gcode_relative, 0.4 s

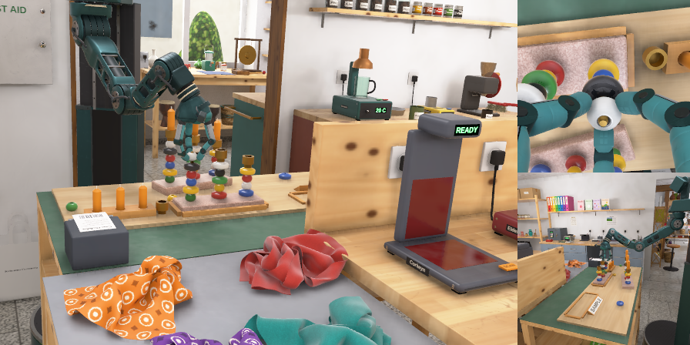R 477 420 170, 0 0 -100, -11 -99 0, 24, tips 0 -21 151, 18 10 152, -17 10 152. Base. Camera 1950 678 525, -97 -5 -26, -7 100 6

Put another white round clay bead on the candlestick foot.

G91 G1 X0.0 Y-0.1 Z-5.4 A0.0 B0.0 C0.0 S24.9
M100 (thumb) 0.0 -15.6 6.6
M100 (index) 21.5 11.5 12.0
M100 (middle) -20.9 11.9 11.5
